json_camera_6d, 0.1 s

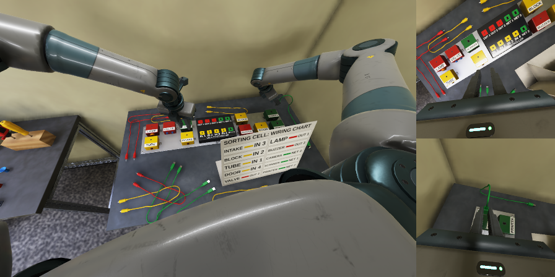R 417 -223 837, 67 25 70, 22 83 -51, 13. L -106 -59 638, 5 35 94, 97 20 -13, 28. Base. Head -19 58. Camera 1540, 0 -52 -85
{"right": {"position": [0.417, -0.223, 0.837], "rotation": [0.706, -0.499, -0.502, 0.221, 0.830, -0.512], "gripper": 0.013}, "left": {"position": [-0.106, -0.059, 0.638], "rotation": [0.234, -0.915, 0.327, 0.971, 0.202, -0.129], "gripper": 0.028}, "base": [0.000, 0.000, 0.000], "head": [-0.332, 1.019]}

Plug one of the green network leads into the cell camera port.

{"right": {"position": [0.411, -0.215, 0.867], "rotation": [0.659, -0.482, -0.578, 0.161, 0.840, -0.518], "gripper": 0.000}, "left": {"position": [-0.106, -0.059, 0.638], "rotation": [0.234, -0.915, 0.328, 0.971, 0.202, -0.129], "gripper": 0.028}, "base": [0.000, 0.000, 0.000], "head": [-0.332, 1.019]}
